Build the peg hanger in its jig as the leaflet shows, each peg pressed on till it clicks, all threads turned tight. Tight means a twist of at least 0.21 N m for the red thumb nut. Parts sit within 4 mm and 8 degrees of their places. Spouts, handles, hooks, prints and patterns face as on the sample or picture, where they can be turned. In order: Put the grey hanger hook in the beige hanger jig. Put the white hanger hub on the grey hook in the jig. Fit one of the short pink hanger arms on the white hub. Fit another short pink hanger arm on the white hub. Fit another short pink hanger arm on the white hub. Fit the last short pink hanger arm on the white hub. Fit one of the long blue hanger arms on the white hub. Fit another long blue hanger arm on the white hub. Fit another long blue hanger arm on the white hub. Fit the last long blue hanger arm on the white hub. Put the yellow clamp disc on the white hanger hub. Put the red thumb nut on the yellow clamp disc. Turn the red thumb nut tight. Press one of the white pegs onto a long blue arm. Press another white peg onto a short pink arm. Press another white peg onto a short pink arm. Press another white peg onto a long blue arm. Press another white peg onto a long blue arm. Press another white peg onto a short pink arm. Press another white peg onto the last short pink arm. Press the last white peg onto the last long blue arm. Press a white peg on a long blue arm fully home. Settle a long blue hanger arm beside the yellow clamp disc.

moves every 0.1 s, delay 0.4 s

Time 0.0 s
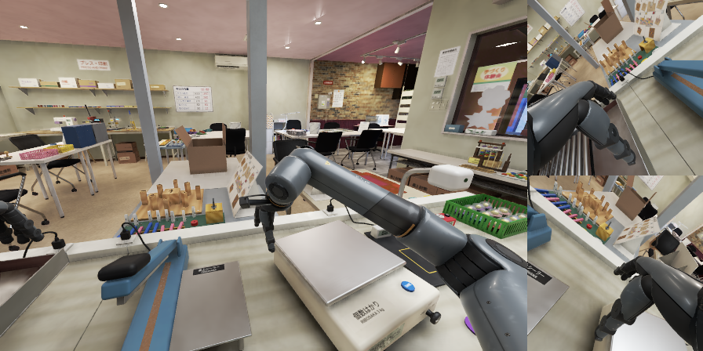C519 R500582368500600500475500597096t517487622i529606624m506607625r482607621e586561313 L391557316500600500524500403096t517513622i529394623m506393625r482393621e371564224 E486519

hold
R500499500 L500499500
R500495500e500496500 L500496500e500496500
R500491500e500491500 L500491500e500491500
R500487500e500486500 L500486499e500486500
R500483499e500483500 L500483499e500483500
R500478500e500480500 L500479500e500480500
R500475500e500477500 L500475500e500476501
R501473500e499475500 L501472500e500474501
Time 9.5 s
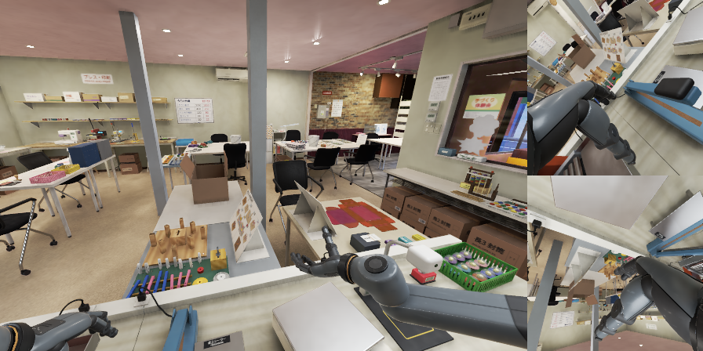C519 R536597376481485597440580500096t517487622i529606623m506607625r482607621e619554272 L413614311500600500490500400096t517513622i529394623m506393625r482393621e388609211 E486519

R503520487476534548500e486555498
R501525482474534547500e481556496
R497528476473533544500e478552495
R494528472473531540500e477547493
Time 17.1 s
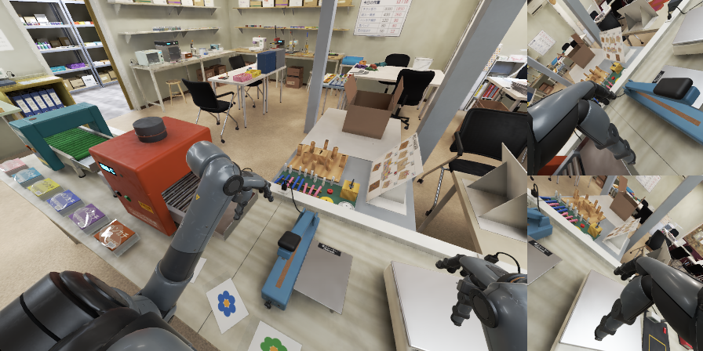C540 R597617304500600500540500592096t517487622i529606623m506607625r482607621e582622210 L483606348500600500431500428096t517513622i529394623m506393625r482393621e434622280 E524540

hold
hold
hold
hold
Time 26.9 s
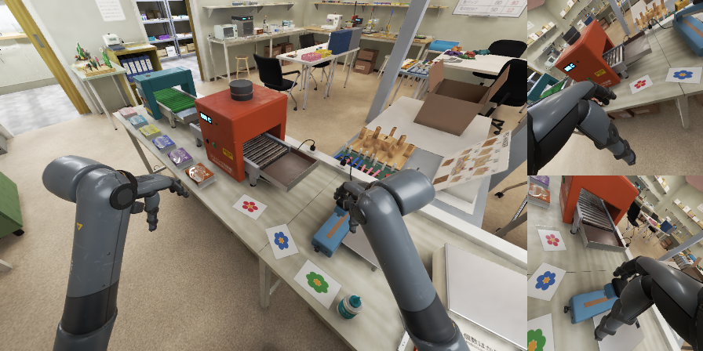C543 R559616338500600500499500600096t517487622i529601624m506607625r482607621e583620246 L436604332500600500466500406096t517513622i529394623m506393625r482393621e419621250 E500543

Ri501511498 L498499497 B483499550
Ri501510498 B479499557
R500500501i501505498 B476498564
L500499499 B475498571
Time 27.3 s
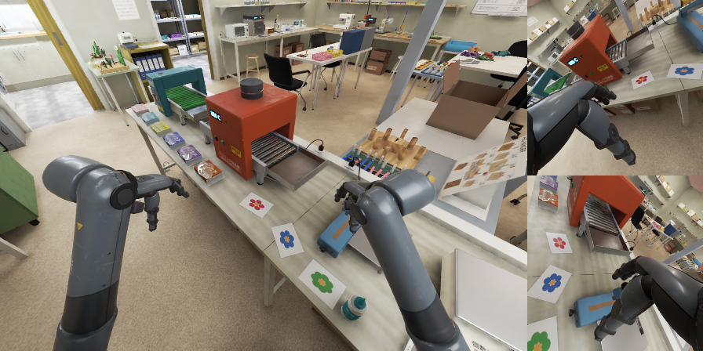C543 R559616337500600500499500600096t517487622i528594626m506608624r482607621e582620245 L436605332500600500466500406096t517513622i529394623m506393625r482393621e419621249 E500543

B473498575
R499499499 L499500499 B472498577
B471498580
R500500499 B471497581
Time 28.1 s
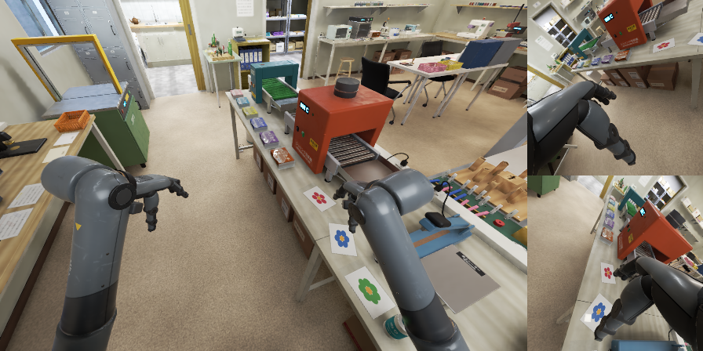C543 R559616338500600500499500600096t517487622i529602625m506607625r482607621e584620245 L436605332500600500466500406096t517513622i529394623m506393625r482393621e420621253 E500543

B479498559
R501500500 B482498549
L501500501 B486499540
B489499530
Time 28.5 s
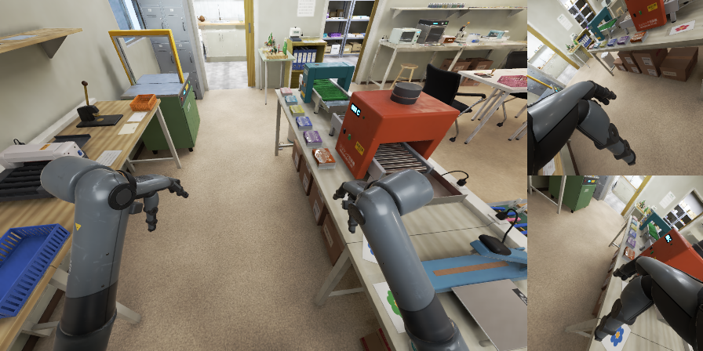C543 R559616338500600500499500600096t517487622i529602625m506607625r482607621e584620245 L436604332500600500466500406096t517513622i529394623m506393625r482393621e420621253 E500543

L502500502 B493499520
B497499510
R502500500 L501500501 B501499503
B504499501
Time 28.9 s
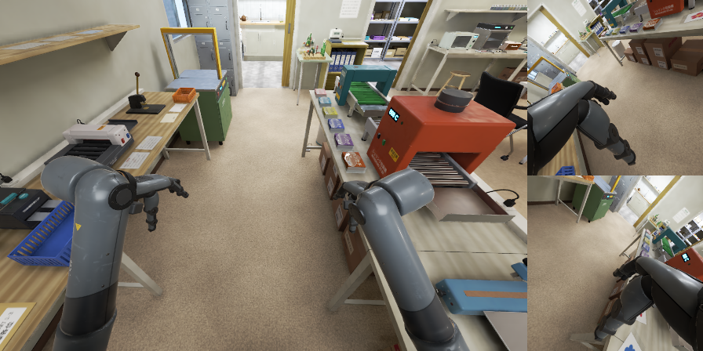C543 R559616338500600500499500600096t517487622i529602625m506607625r482607621e583620246 L436604332500600500466500406096t517513622i529394623m506393625r482393621e420621251 E500543

B508499501
B512499502
L500501501 B515499503
B518499504
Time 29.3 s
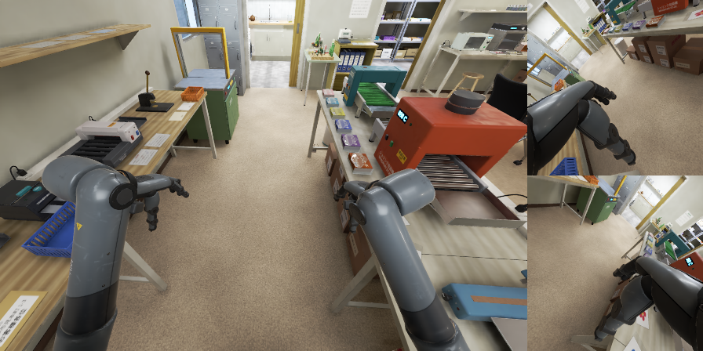C543 R559616338500600500499500600096t517487622i529602625m506607625r482607621e583620246 L436604332500600500466500406096t517513622i529394623m506393625r482393621e419621250 E500543

B521499504
B525500504
B528500504
B532500504
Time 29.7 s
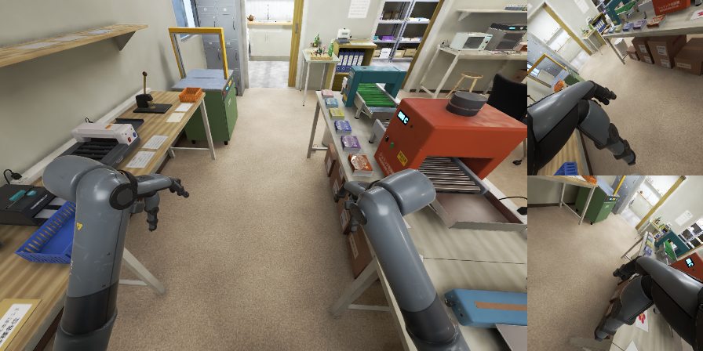C543 R559616338500600500499500600096t517487622i529602625m506607625r482607621e583620245 L436604332500600500466500406096t517513622i529394623m506393625r482393621e419621249 E500543

B535500504
B538500505
B541500505
B544500504
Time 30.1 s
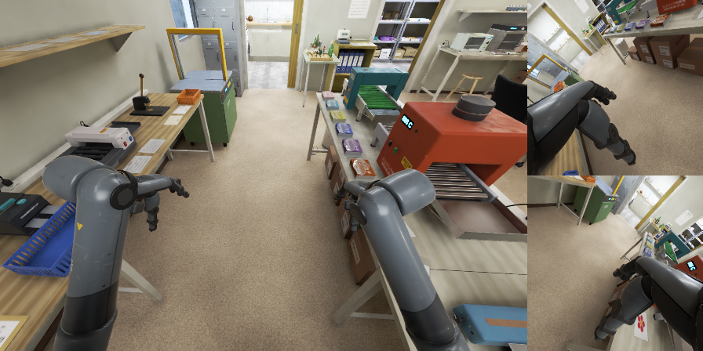C543 R559616338500600500499500600096t517487622i529602625m506607625r482607621e583620244 L436604332500600500466500406096t517513622i529394623m506393625r482393621e419621248 E500543

B546501504
B549501504
B552501503
B555501501
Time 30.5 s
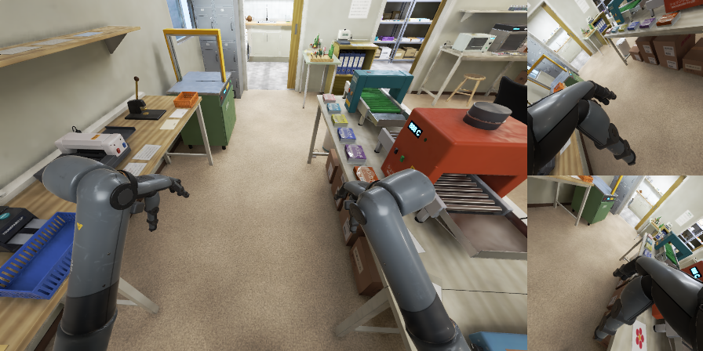C543 R559616338500600500499500600096t517487622i529602625m506607625r482607621e583620244 L436604332500600500466500406096t517513622i529394623m506393625r482393621e419621248 E500543

B557501501
B560501500
B562501499
B564501498
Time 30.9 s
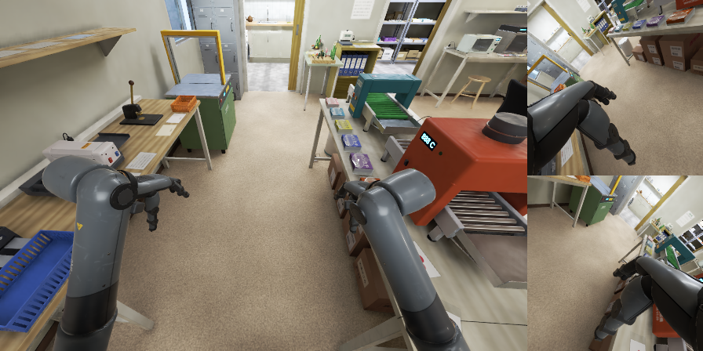C543 R559616338500600500499500600096t517487622i529602625m506607625r482607621e583620243 L436604332500600500466500406096t517513622i529394623m506393625r482393621e419621247 E500543

B566501497
B568500497
B569500496
B570500497
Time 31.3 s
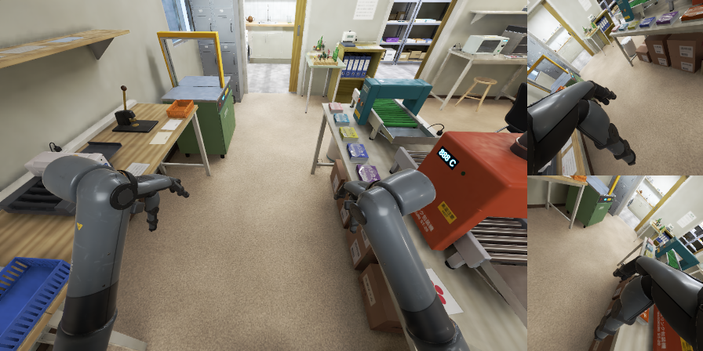C543 R559616338500600500499500600096t517487622i529602625m506607625r482607621e583620242 L436604332500600500466500406096t517513622i529394623m506393625r482393621e419621246 E500543

B572500498
B573500498
B575500498
B575500498
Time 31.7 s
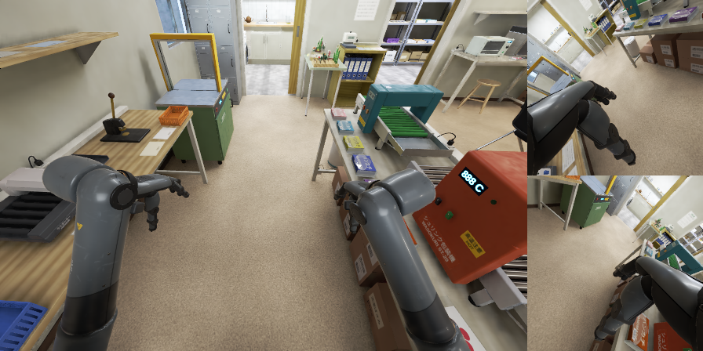C543 R559616338500600500499500600096t517487622i529602625m506607625r482607621e583620246 L436604332500600500466500406096t517513622i529394623m506393625r482393621e419621250 E500543

B577500498
B577500498
B578500498
B577500498
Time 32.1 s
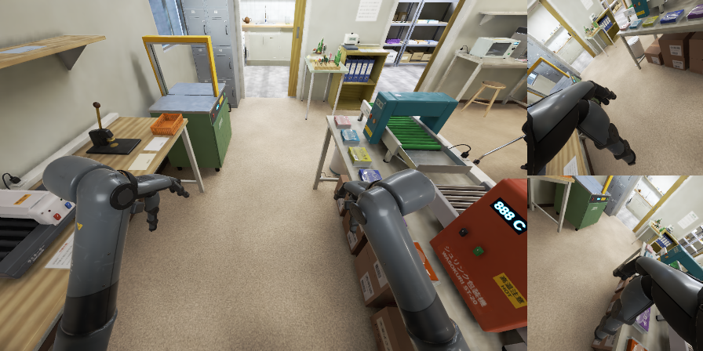C543 R559616338500600500499500600096t517487622i529602625m506607625r482607621e583620242 L436604332500600500466500406096t517513622i529394623m506393625r482393621e419621246 E500543

B578500498
B578500498
B578500498
B577500498
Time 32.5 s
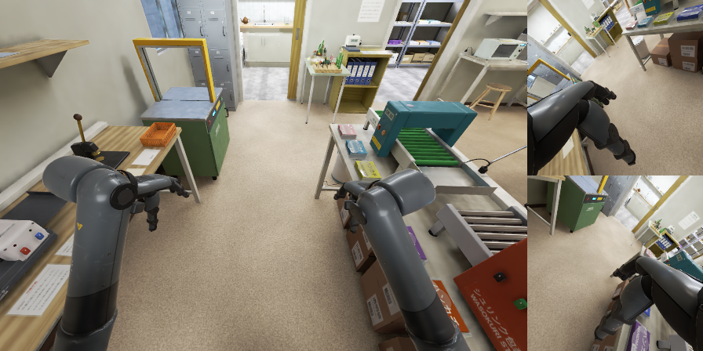C543 R559616338500600500499500600096t517487622i529602625m506607625r482607621e583620246 L436604332500600500466500406096t517513622i529394623m506393625r482393621e419621250 E500543

B576500498
B576500499
B576500499
B575500498
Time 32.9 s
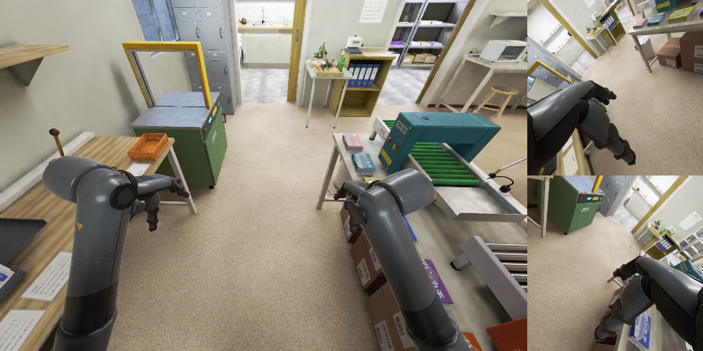C543 R559616338500600500499500600096t517487622i529602625m506607625r482607621e583620241 L436604332500600500466500406096t517513622i529394623m506393625r482393621e419621245 E500543

B573500498
B571500498
B570500498
B569500498
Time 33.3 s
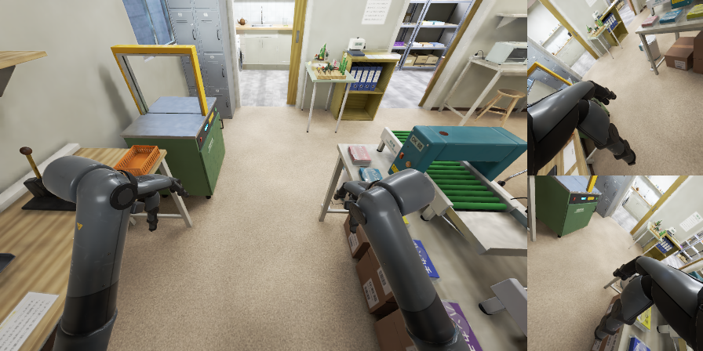C543 R559616338500600500499500600096t517487622i529602625m506607625r482607621e583620242 L436604332500600500466500406096t517513622i529394623m506393625r482393621e419621246 E500543

B568500499
B566500499
B564500499
B561500498
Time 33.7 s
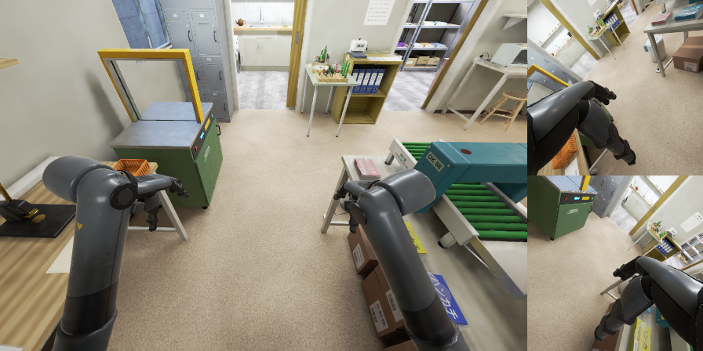C543 R559616338500600500499500600096t517487622i529602625m506607625r482607621e583620242 L436604332500600500466500406096t517513622i529394623m506393625r482393621e419621246 E500543

B559500498
B557500498
B555500499
B552500499
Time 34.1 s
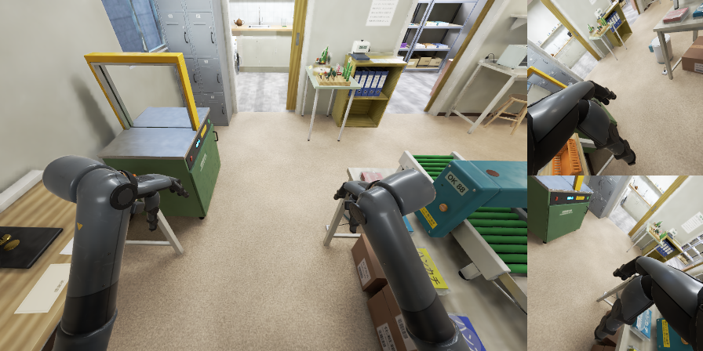C543 R559616337500600500499500600096t517487622i529602625m506607625r482607621e583620242 L436605332500600500466500406096t517513622i529394623m506393625r482393621e419621246 E500543

B549500499
B546500499
B543500499
B540500499
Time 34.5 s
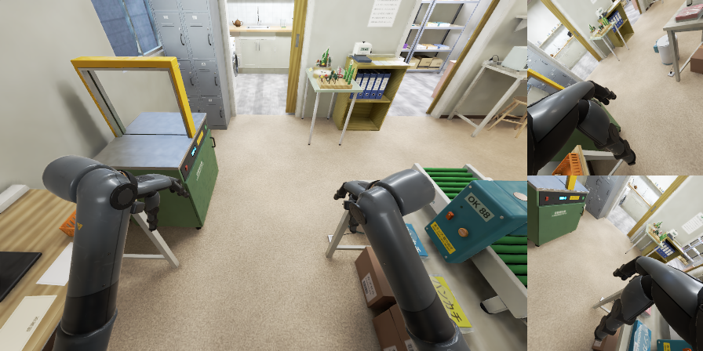C543 R559616337500600500499500600096t517487622i529602625m506607625r482607621e583620243 L436605332500600500466500406096t517513622i529394623m506393625r482393621e419621247 E500543

B537500499
B534500499
B531500500
B528500500
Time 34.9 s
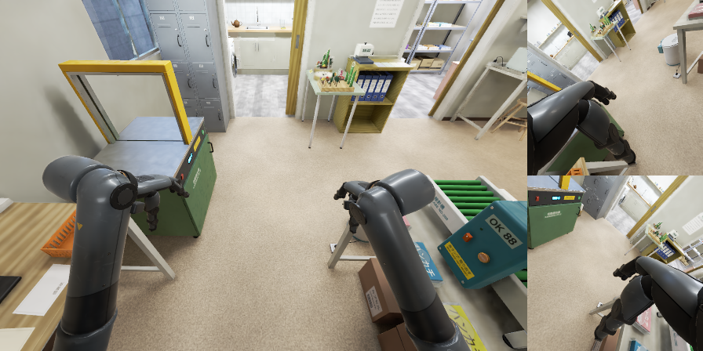C543 R559616338500600500499500600096t517487622i529602625m506607625r482607621e583620243 L436605332500600500466500406096t517513622i529394623m506393625r482393621e419621247 E500543

B525500500
B521500499
B517500499
B514500500
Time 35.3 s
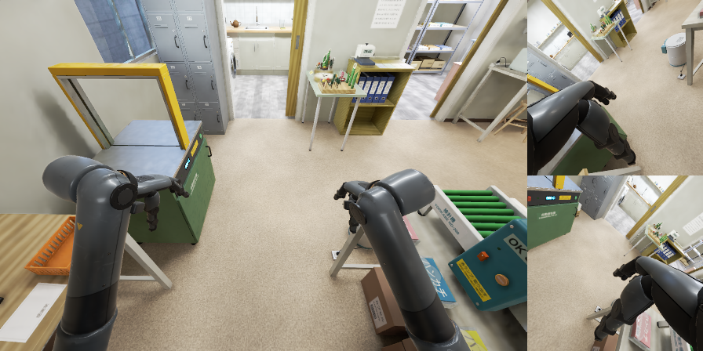C543 R559616337500600500499500600096t517487622i529602625m506607625r482607621e583620244 L436605332500600500466500406096t517513622i529394623m506393625r482393621e419621248 E500543

B511500500
B507500500
B504500500
B503500501
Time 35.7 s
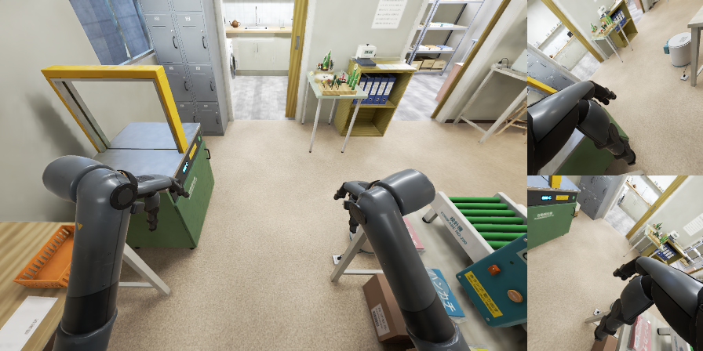C543 R559616337500600500499500600096t517487622i529602625m506607625r482607621e583620244 L436605332500600500466500406096t517513622i529394623m506393625r482393621e419621248 E500543

B506500501
B512500501
B519500500
B526500500
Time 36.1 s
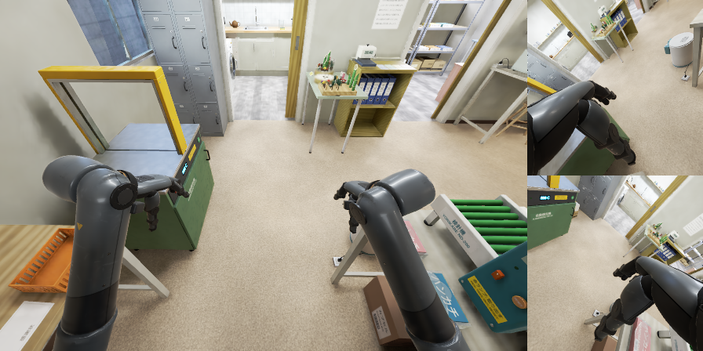C543 R559616337500600500499500600096t517487622i529602625m506607625r482607621e583620245 L436605332500600500466500406096t517513622i529394623m506393625r482393621e419621249 E500543

B532500500
B538500500
B543500500
B548500500
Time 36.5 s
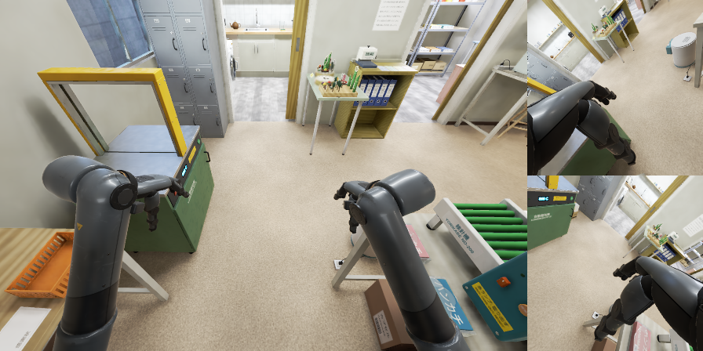C543 R559615338500600500499500600096t517487622i529602625m506607625r482607621e583620245 L436604332500600500466500406096t517513622i529394623m506393625r482393621e419621249 E500543

B553500500
B557500500
B561500500
B565500501
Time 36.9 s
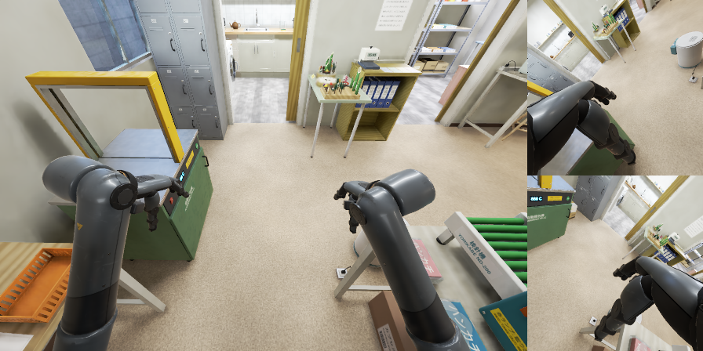C543 R559616338500600500499500600096t517487622i529602625m506607625r482607621e583620244 L436604332500600500466500406096t517513622i529394623m506393625r482393621e419621248 E500543

B568500501
B570500501
B572500501
B574500501
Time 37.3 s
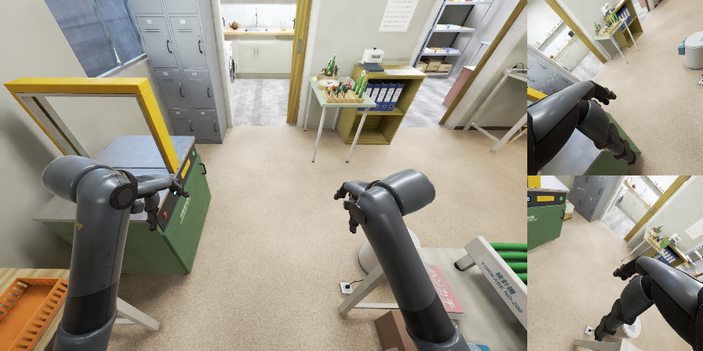C543 R559616338500600500499500600096t517487622i529602625m506607625r482607621e583620242 L436604332500600500466500406096t517513622i529394623m506393625r482393621e419621246 E500543

B575500500
B574500500
B574500500
B573500501
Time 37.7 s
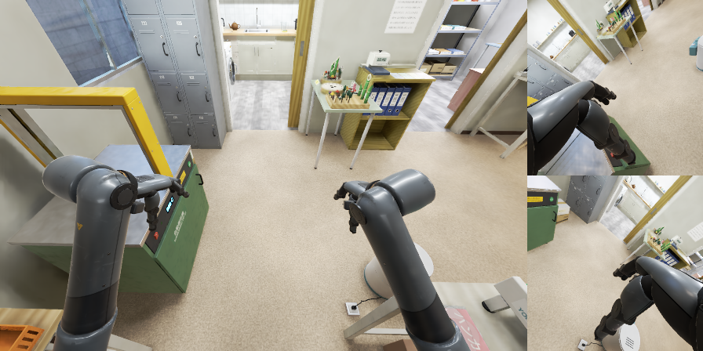C543 R559616338500600500499500600096t517487622i529602625m506607625r482607621e583620242 L436604332500600500466500406096t517513622i529394623m506393625r482393621e419621246 E500543

B572500501
B569500501
B567500501
B564500500
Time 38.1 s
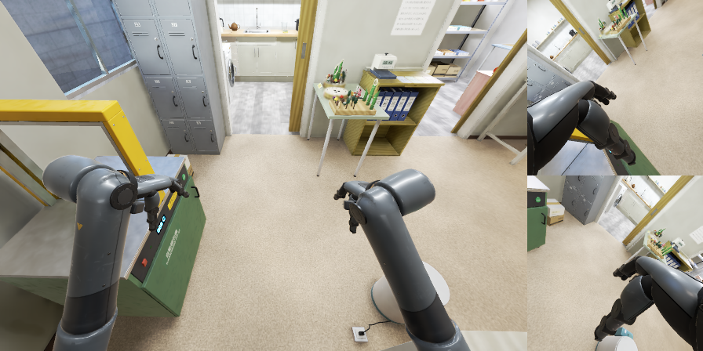C543 R559616338500600500499500600096t517487622i529602625m506607625r482607621e583620242 L436604332500600500466500406096t517513622i529394623m506393625r482393621e419621246 E500543

B561500500
B556500500
B552500501
B547500501
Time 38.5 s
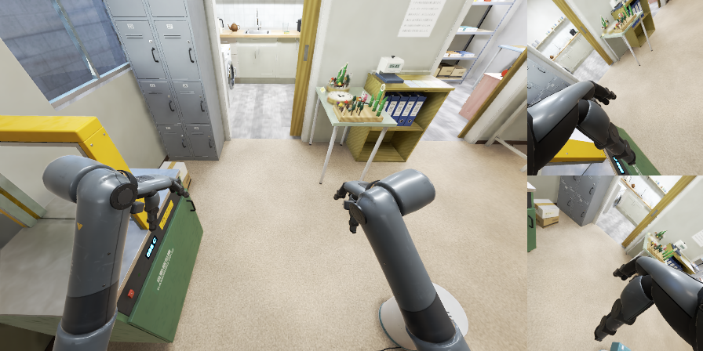C543 R559616337500600500499500600096t517487622i529602625m506607625r482607621e583620245 L436605332500600500466500406096t517513622i529394623m506393625r482393621e419621249 E500543

B541500500
B536500500
B530500500
B524500500
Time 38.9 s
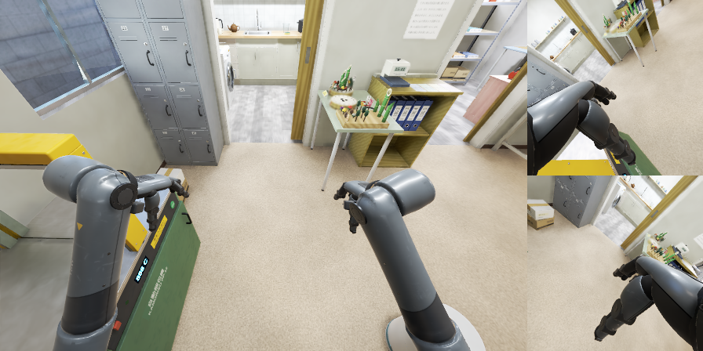C543 R559616337500600499499501600096t517487622i529602625m506607625r482607621e583620245 L436605332500600500466500406096t517513622i529394623m506393625r482393621e419621249 E500543

B517500500
B511500500
B506500500
B506500495
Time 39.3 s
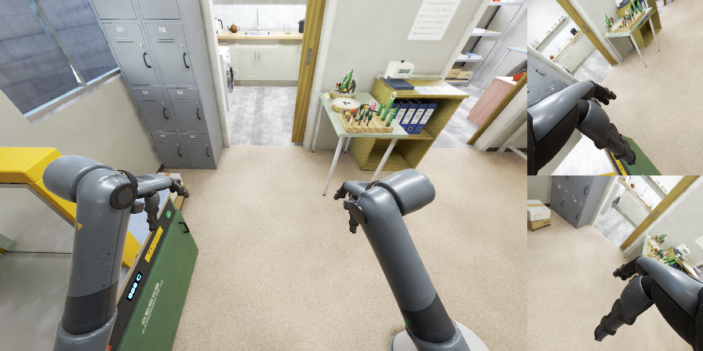C543 R559616337500600499499501600096t517487622i529602625m506607625r482607621e583620244 L436605332500600500466500406096t517513622i529394623m506393625r482393621e419621248 E500543

B514500486
B527500474
B539499464
L502503507 B549498454
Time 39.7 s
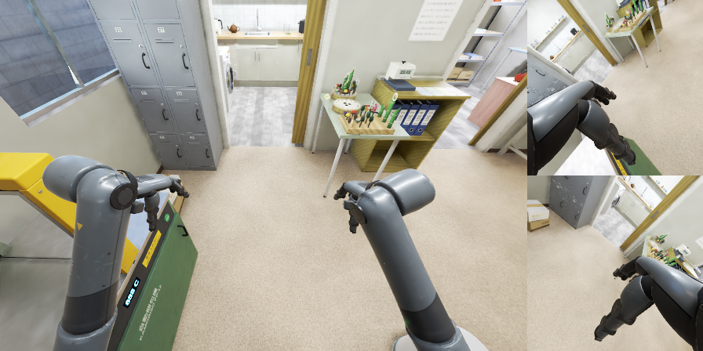C543 R559616338500600500499500600096t517487622i529602625m506607625r482607621e583620245 L436605332500600500466500406096t517513622i529394623m506393625r482393621e419621249 E500543

R502503504 B556497448
B561497444
B565497442
L501499500 B567496440
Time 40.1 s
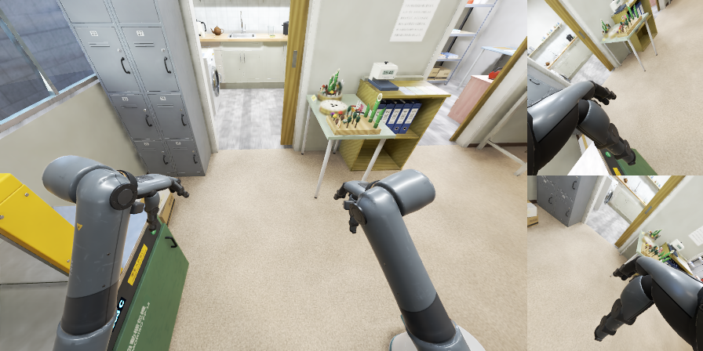C543 R559615338500600500499500600096t517487622i529602625m506607625r482607621e583620245 L437604332500600500466500406096t517513622i529394623m506393625r482393621e419621246 E500543

R501501501500501500500 B565496440
B561497444
B556497451
R500498497 B549498457
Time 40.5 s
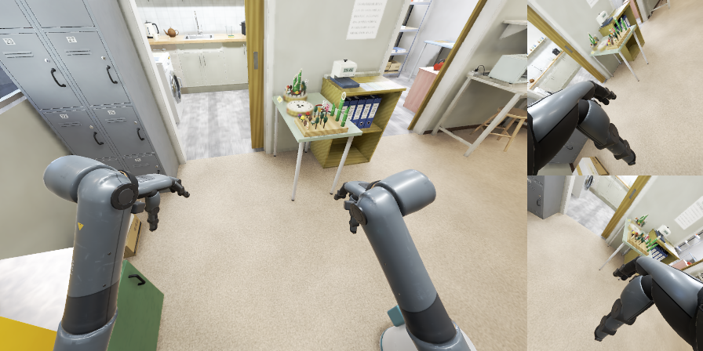C543 R559616338500600500499500600096t517487622i529602625m506607625r482607621e583620246 L437604332500600500466500406096t517513622i529394623m506393625r482393621e419621250 E500543

B540498464
B529499475
R499499498 L499499497 B518499485
R498498497501499500500
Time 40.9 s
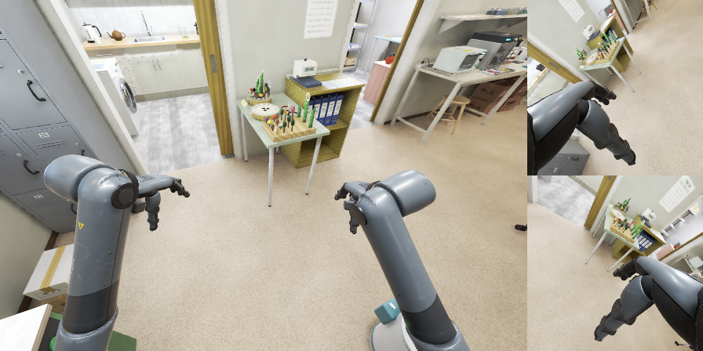C543 R559616337500600500500500600096t517487622i529602625m506607625r482607621e582620243 L437605332500600500466500406096t517513622i529394623m506393625r482393621e419621245 E500543

L498498495
hold
hold
R501501502 L501501502
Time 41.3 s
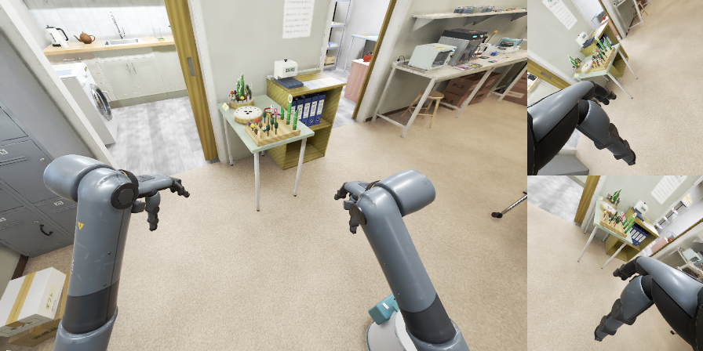C543 R559616337500600499500501600096t517487622i529602625m506607625r482607621e582620244 L437605332500600499466499406096t517513622i529394623m506393625r482393621e419621249 E500543

hold
hold
hold
hold
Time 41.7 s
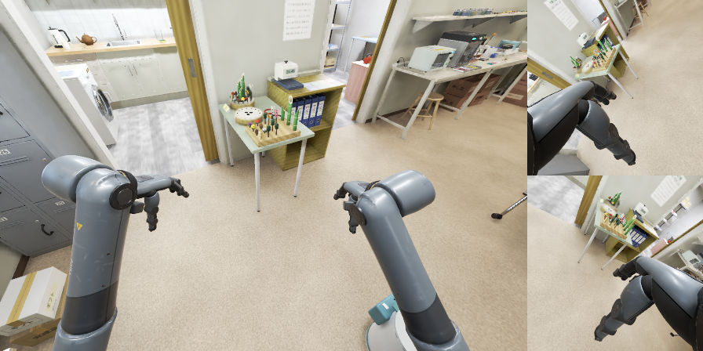C543 R559616338500600500499500600096t517487622i529602625m506607625r482607621e583620246 L436604332500600500466500406096t517513622i529394623m506393625r482393621e419621250 E500543

hold
B501500500
B503500498
B507500496
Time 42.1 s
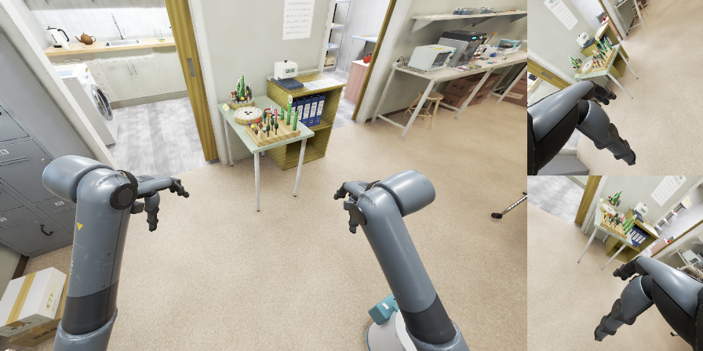C543 R559616338500600500499500600096t517487622i529602625m506607625r482607621e583620245 L437604332500600500466500406096t517513622i529394623m506393625r482393621e419621250 E500543

B512500493
B518500490
B523500488
B527500486
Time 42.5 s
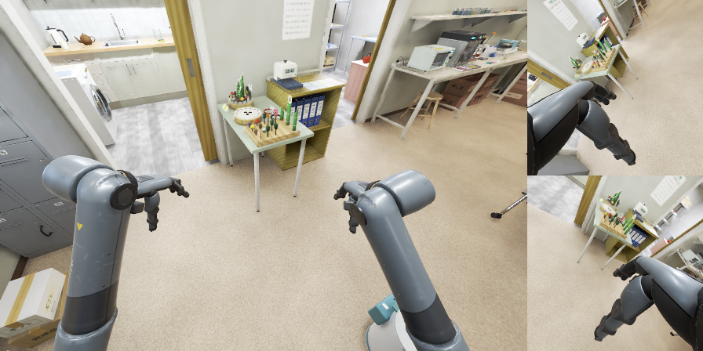C543 R559616338500600500499500600096t517487622i529602625m506607625r482607621e583620245 L437604332500600500466500406096t517513622i529394623m506393625r482393621e419621249 E500543

B531500484
B536500480
B540499477
R501501501 B544499473
